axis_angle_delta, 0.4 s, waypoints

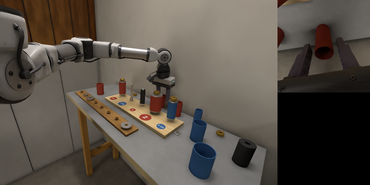R 789 -209 63, 17 -6 -98, 34 94 0, 45. Base. Camera 137 -335 327, 86 36 -35, 40 -92 4

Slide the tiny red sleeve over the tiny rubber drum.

position: 0.0 0.0 -0.4; rotation: -0.48 -0.85 0.21 0.1; gripper: 2.4
